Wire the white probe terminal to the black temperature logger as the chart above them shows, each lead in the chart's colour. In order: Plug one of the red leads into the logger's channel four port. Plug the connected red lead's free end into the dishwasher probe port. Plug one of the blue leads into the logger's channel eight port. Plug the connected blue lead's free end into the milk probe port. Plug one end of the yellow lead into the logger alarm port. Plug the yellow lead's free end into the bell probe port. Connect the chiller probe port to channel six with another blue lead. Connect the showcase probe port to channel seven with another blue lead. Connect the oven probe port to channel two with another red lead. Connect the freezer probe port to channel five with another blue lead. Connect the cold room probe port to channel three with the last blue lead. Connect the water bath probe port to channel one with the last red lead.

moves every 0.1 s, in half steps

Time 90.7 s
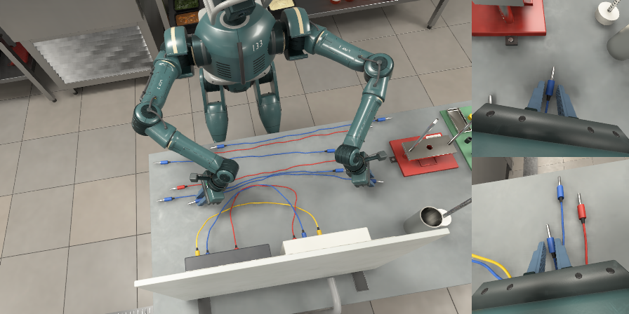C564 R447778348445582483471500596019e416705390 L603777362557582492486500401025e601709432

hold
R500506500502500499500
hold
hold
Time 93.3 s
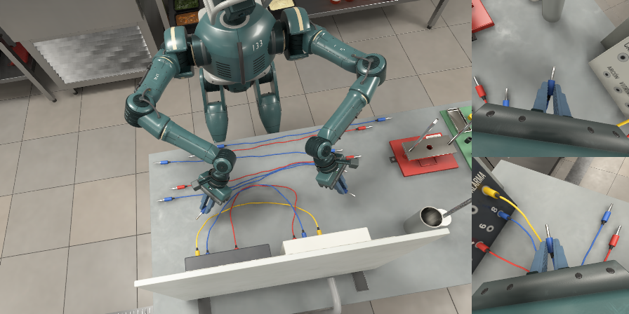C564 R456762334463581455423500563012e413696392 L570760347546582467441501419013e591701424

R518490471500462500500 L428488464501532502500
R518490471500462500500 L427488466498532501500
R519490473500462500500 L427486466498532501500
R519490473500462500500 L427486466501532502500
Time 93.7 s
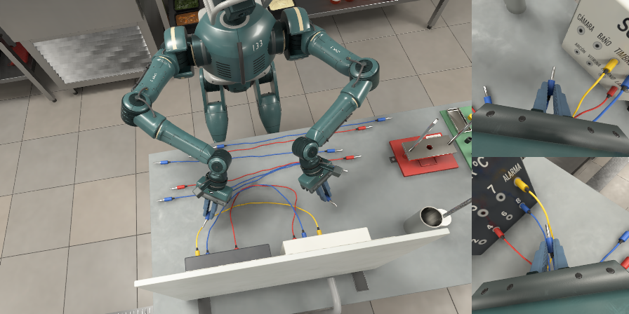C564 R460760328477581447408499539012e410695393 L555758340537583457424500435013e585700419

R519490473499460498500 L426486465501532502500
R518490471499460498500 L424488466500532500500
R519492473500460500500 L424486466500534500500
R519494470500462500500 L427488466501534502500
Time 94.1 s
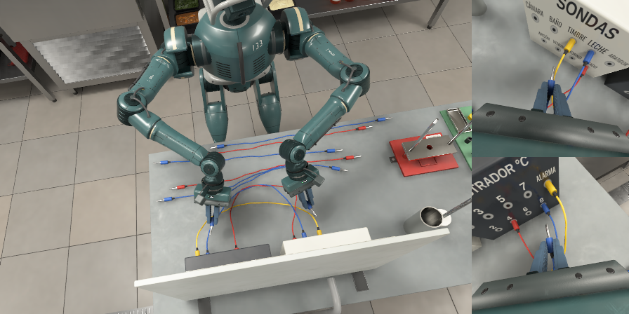C564 R463758322493581442401500511012e407696394 L539755332526583451411501455013e577700415

R523502464500462500500 L429490463499532503500
R524512458500462500500 L432492459498532501500
R519536461500470500500 L441498456500530500500
R514556469500480500500 L454504453500526500500
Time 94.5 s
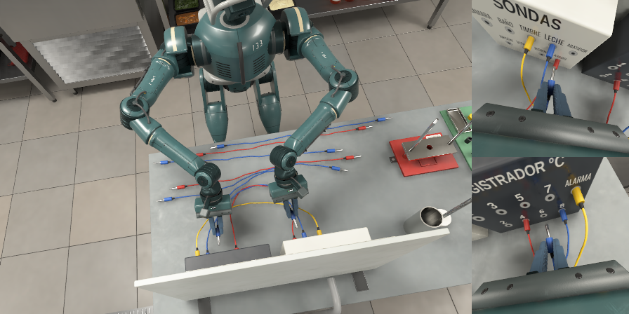C564 R468763314507581442401500488012e407700393 L526754324513584447403500476013e568701410

R508552474500490500500 L465506456498520501500
R504534479 L475506466498514501500
R502514487 L487502482500508500500
hold
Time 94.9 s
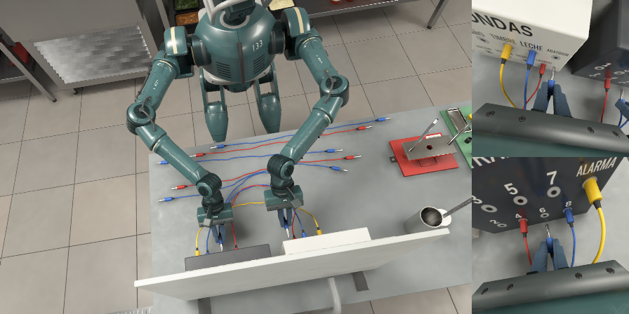C564 R469770310509581442401500485012e411706391 L521755318508584446401500484013e562704408

hold
hold
R502500492500498500500 L504500491
R504500484 L506500483497500499500
R505500481 L504502479
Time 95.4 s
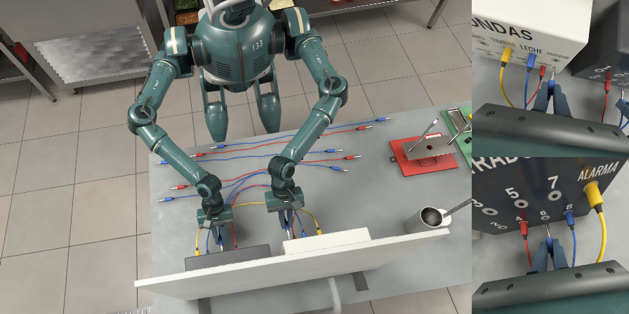C564 R469769308509581442401500484012e412706391 L522755316508583445401500485013e561705408

R504500479 L503500477
R504500475 L503498473
R504500472 L503498470
R505498469 L506498466
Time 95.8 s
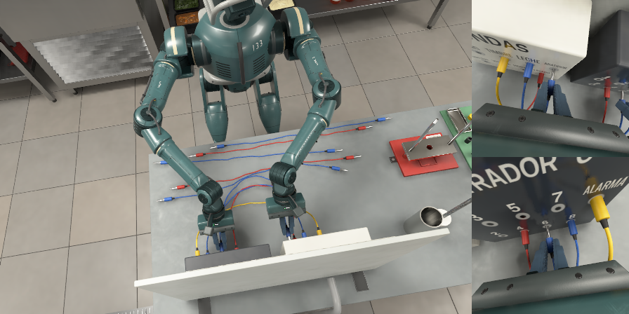C564 R470770303509581443401500484013e416708390 L522755311508583445401500485013e555707406

R506498466 L505498465
R507498461 L506498459
R507498461 L507496457
R507500464 L507496457
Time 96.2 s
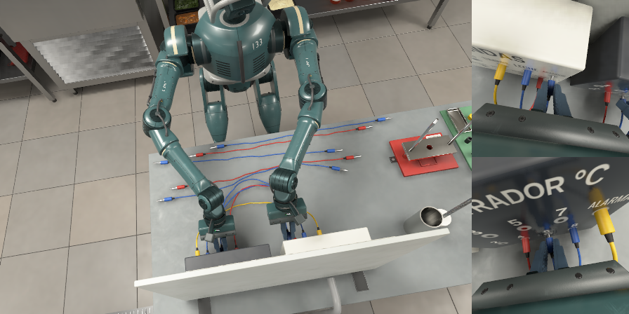C564 R471770299508583444401500485013e423711389 L523755307509585448401500484013e544710405

hold
R504498484 L504496479
hold
hold
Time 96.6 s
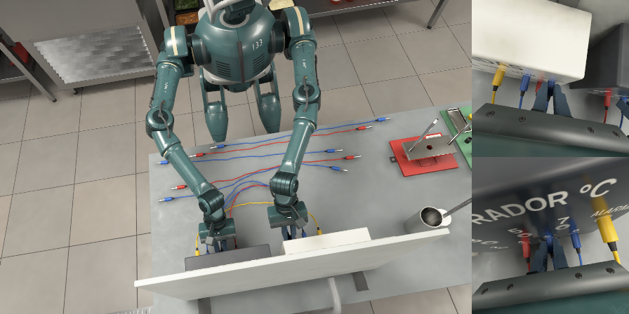C564 R471770298508583444401500485012e424712388 L523756306509585448401500484013e541710405

R502498492 L502496487
R501498502 L500496500
L501496502
R501498502 L501496502
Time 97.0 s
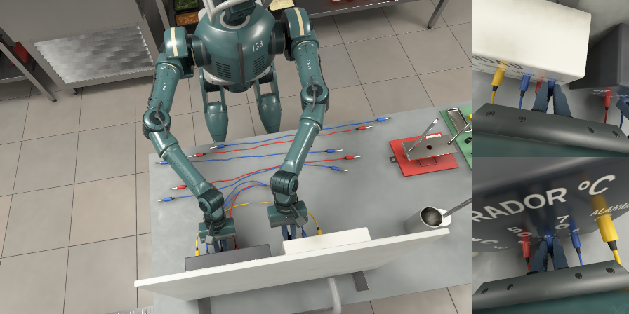C564 R471770298509582443401500484012e422711388 L523756306508584446401500485013e548709405

hold
hold
hold
hold
R501498502500500500512 L501496502499500498512
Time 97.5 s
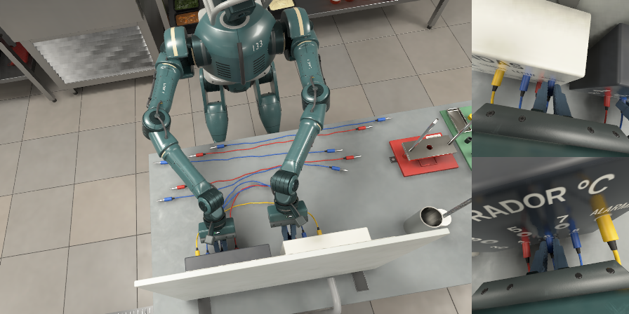C564 R471770298509582443401500484012e422711389 L523756306508583446401500485013e548709405

hold
hold
L500500500
R497492506 L499496505
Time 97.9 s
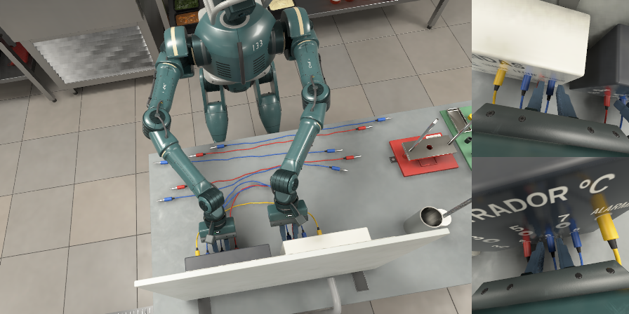C564 R471769298509582443401500484024e422711389 L523755306509583445401500485025e548709405

R497478518 L496484514
R488464530500506500500 L502472527498496501500
R474460539500518500500 L507466540498492501500
R462464541500528500500e461456513 L522470550500486500500
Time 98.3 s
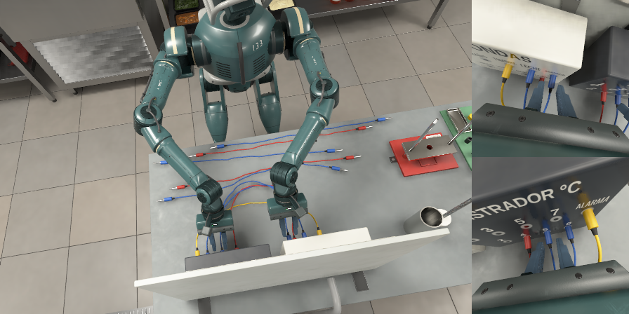C564 R468763304506581442401500490024e415705390 L524750311510583445402500482025e556704407

R455470538500534500500e470458513 L539478554500480500500
R454478532500536500500 L548488553500474500500
R454484532502538499500 L550494554500472500500
R455490534502538499500 L549500555500470500500
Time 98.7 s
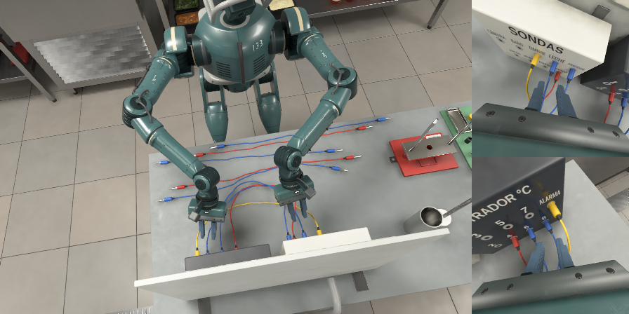C564 R459758311491581443401500515024e409698393 L532746322520582446406500466025e568698411

R456496535500538500500 L546504554500470500500
R460500538501538502500 L542510556500472500500
R458506539501538502500 L542514556500472500500
R459510540500538500500 L541520557502470499500e529490518
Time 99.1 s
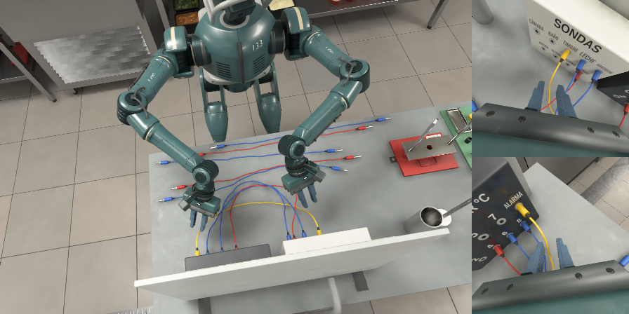C564 R450758319476582447409500542024e406695394 L542748334530582451415499447025e577696415

R462510541500538500500 L538524557502470499500
R462510541500538500500 L538524557502472499500
R462510541500538500500 L539524558500472500500
R462510541500538500500 L537524559500472500500
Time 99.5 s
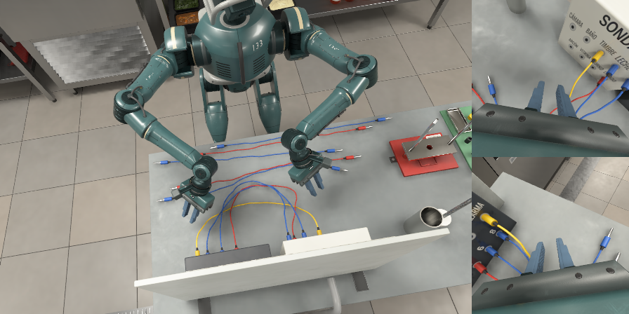C564 R441760328463581456424501565024e404695395 L550753346540582458428500430025e583696419

R463510543502538499500 L536524558502472499500
R463512543502538499500 L536524558502472499500
R460512542501538502500 L537524559502472499500
R461512544501538502500 L537524559500470500500
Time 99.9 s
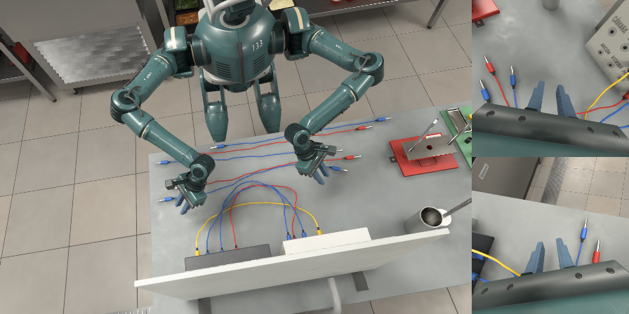C564 R433763337452582468445500584024e401695396 L558758358548581467444500417025e589697422

R464510545500538500500 L534524559500470500500
R464510545500538500500e488496507 L535524560500472500500
R463510543500538500500e488496507 L535524560503472501500
R468508540500534500500e485502506 L534522554503474501500
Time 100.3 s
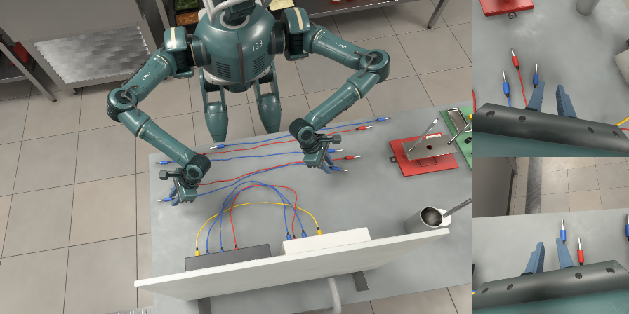C564 R425765346445582482470500595024e398695397 L565763371553582478462500407025e594699427

R473506532500528500500e484508505 L526518545502478499500
R483506522500520500500 L515514530500486500500
L508506514500492500500
hold
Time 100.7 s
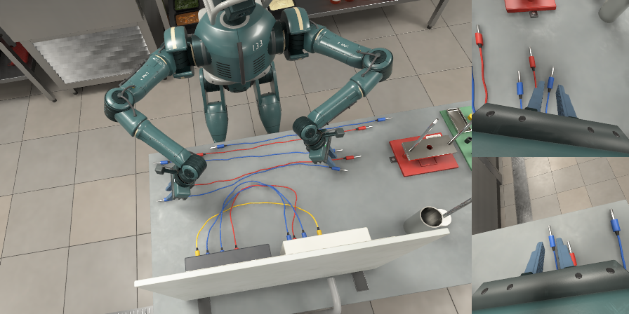C564 R421766351443582490484501599024e396696398 L569766377555582484473500404025e597701429

hold
hold
R488532500503498501500 L511530491
R478560499 L521558485
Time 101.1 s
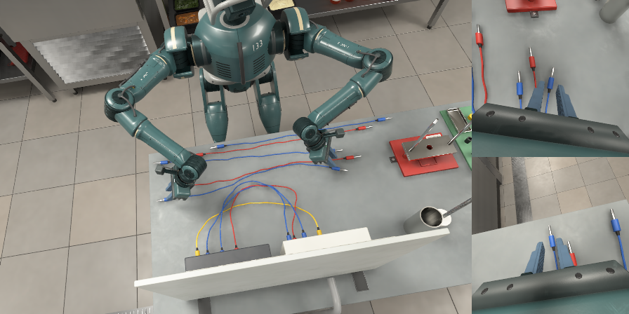C564 R421768351443582491484500599024e396697398 L570768377556582484473500404025e597702429

R480564498 L521562488
R490544499 L510542494
R496524500 L504522500
hold
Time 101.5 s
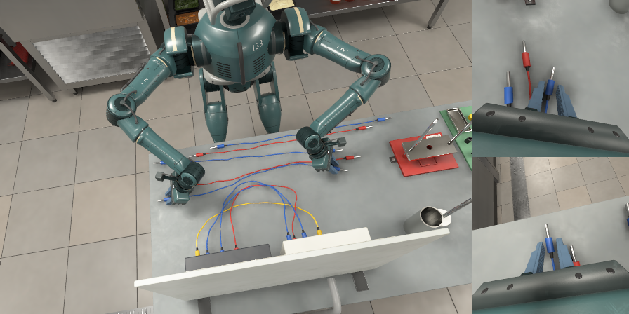C564 R418778350443582491484499599024e395702397 L573777375556582485474500404025e597706428

hold
hold
R500504500502500499476 L500504500501500502475
hold
hold
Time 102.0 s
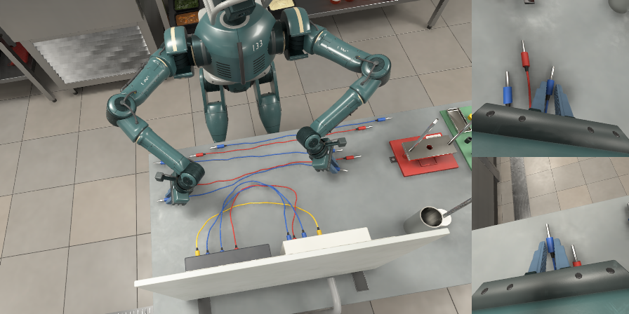C564 R418778350443582491484500599014e395702397 L573777375555582484473499404014e597706428

hold
hold
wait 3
R505482501500494500500 L495484503502504499500
R516460500500486500500 L488464500502510499500
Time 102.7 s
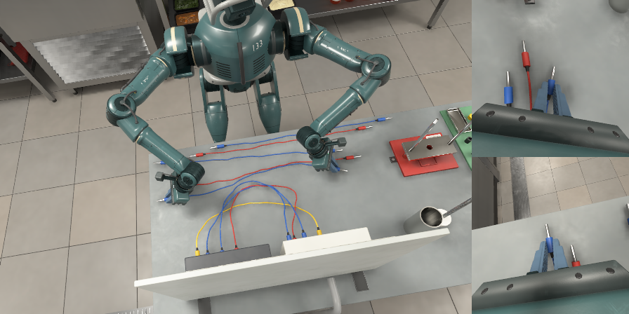C564 R418777350443582490482499598012e395702397 L572776375555582484472500404012e598706428

R528440488500476500500 L480444489500518500500
R536440481500468500500 L474442476500524500500e494464501
R538456471500464500500 L475456461500530500500
R537474464500462500500 L477474453500534500500
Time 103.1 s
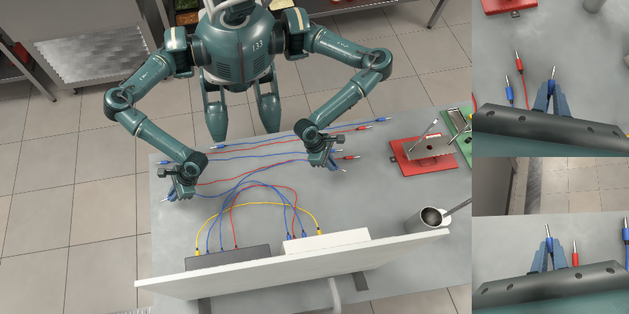C564 R425765347447582478461500592012e395696398 L568766371552582475457500410012e596700429

R533486462500462500500 L481486448501534502500
R533486462500460500500 L482490446501534502500
R536486463500460500500 L480490447498534501500
R536486463500460500500 L479490448498534501500
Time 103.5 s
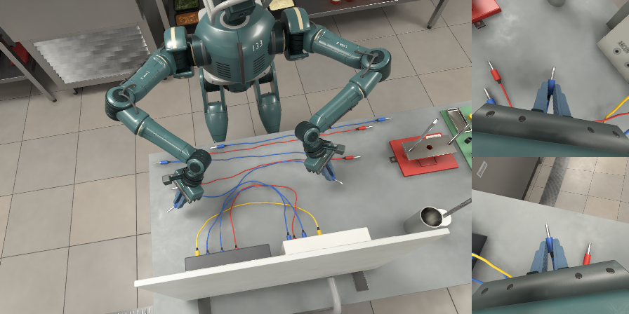C564 R432762339455582464437499578012e397695398 L564763360544582464436501423012e595699427

R536486463500462500500e507488500 L480488447500534500500
R534486464500462500500 L481488448500534500500
R537486464500462500500 L481490448498534501500
R535486465500460500500 L480490449499532503500
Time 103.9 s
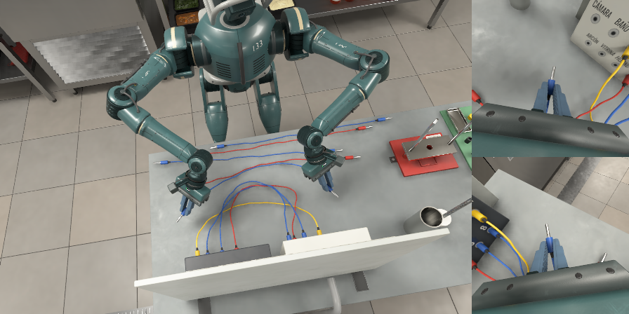C564 R440759331466582453418499557012e399693398 L560761349534582454419500441012e593699426

R537486464500460500500 L480490449501532502500
R535486465499462498500 L480490449500534500500
R538486466501462497500 L480492449500534500500
R538486466500460500500 L478494446500534500500
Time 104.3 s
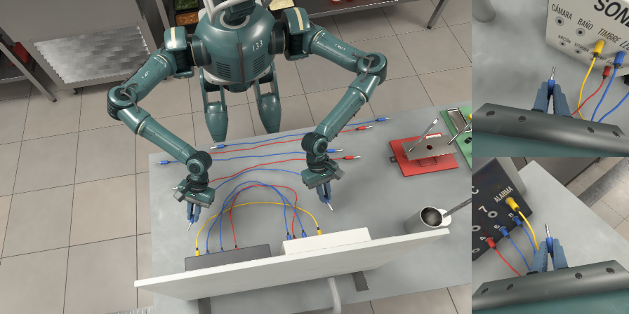C564 R448756324481582446405499532012e399693397 L555759338521583448407500462012e591700424

R538488466500460500500 L474504441498534501500
R537490464500462500500 L476518440498532501500
R541496460500462500500 L484540454500522500500
R544500456500462500500 L492554470500512500500
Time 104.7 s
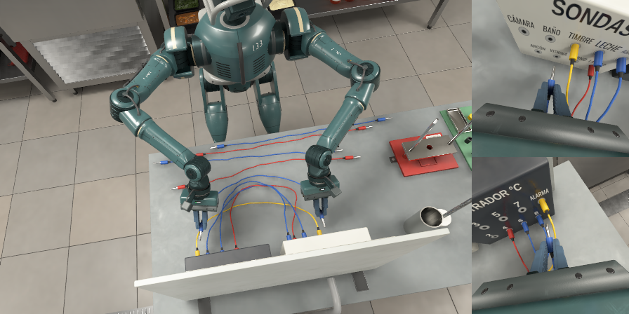C564 R456754316497582443400499504012e402695396 L551762326510583445401500483012e586704419

R540506458500466500500 L500548479
R531506466499474498500 L502530483
R517506481500486500500 L501512490
hold
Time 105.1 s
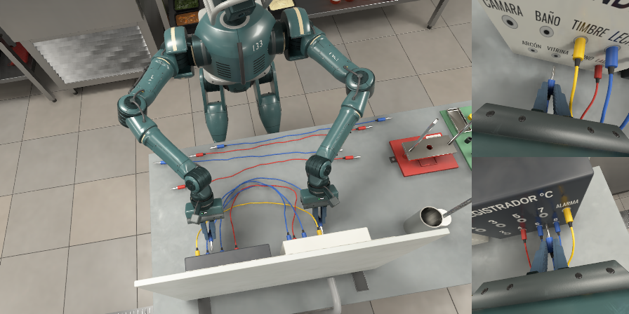C564 R462755309508582444401499485012e406699393 L551770323508583445401500485012e584709417

hold
hold
R502500492499500498500 L505498488
R506500483 L507496477
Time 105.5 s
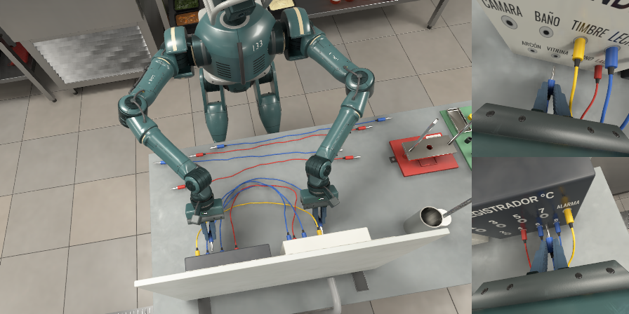C564 R463755309508582443401500485012e407699393 L551769322509583445401500485012e583709417

R506500478 L505498474
R506500478 L505498476500498500500
R505498476498498501500 L504498475
R504500472 L504498472
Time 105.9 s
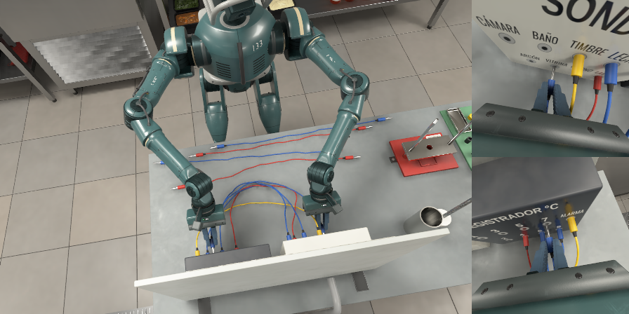C564 R464755304509582443401499484012e411701392 L552769317509583445401500484012e579710414

R506498466 L505500469
R506500466 L506500466
R507500461 L508500458
R507500461497500499500 L507498457
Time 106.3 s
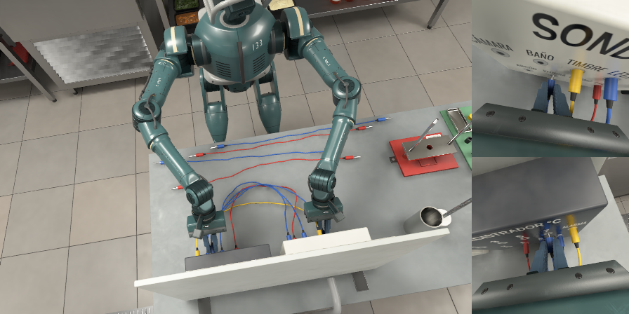C564 R464755299508582444401499484012e417704390 L553769312509584447401500484012e572713411

R507500468 L507498464
L505496476
hold
hold
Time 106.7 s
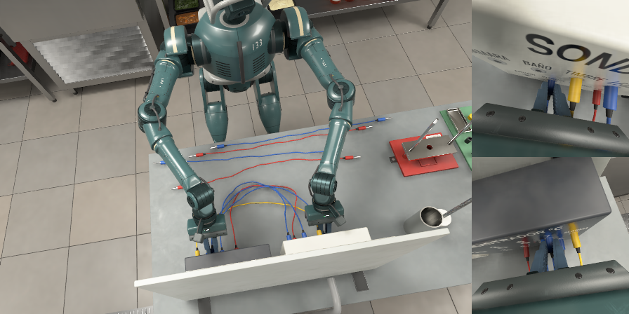C564 R465755297508583445401499485012e420705389 L553770310509585448401500484012e569714410

R502500492 L503496489
R500500500 L502498499
R501500502 L501498502
hold
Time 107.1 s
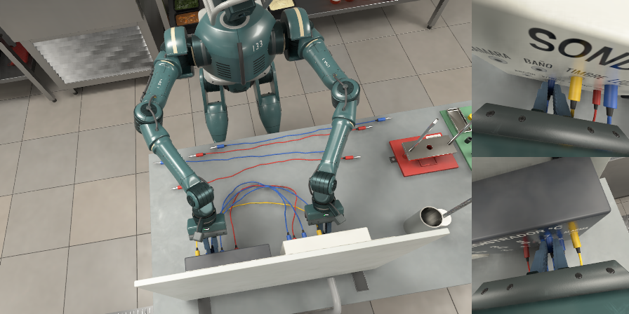C564 R465755297508582443401499485012e418703390 L553769310509583445401500484012e572713411

hold
R500500500500500500512 L501498502500500500512
hold
L498498501
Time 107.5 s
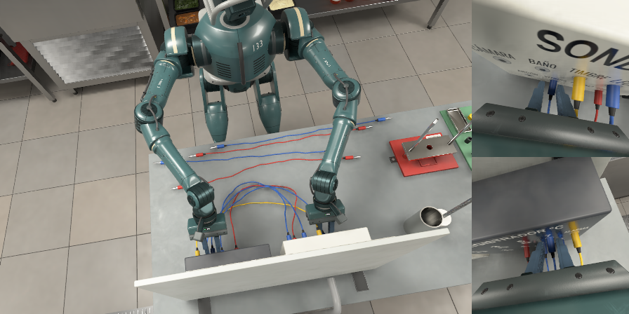C564 R465755297508582443401499484024e418703390 L554769311509583445401500484024e573713411

R500500500
R499498503 L496496500
R498486513 L494486510
R494472525500502500500 L494472525500498500500
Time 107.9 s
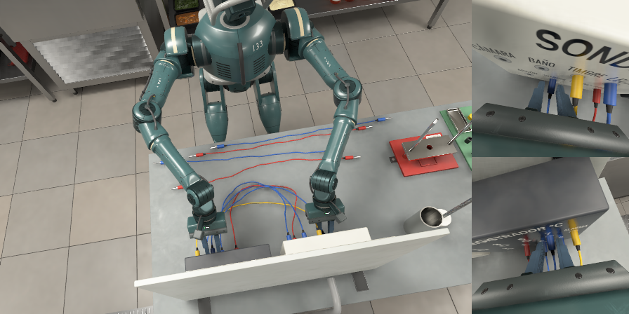C564 R465754299508582443401499485024e416703390 L553768312509583445401500484024e574712412

R484462540499512498500 L503460545499490498500
R477464551499524498500e463454520 L513456557497480499500e548450527
R472474551500532500500 L527466561498470501500
R472484547502536499500 L532478558500466500500
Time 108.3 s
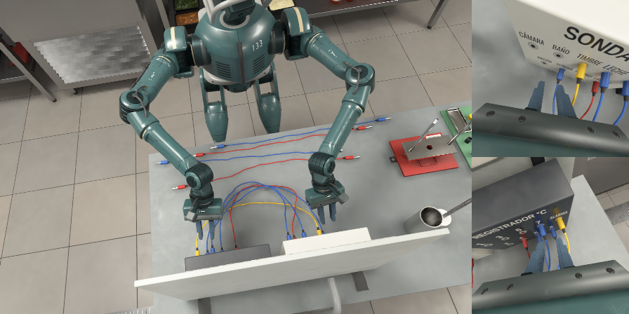C564 R460747309498581442400500502024e409694394 L557760323518582446405499468024e582703417

R470494543502538499500 L533486557500464500500
R470498543500540500500 L533488557499462498500
R472504547500540500500 L534494559499462498500
R472508547500538500500 L530500559502462499500
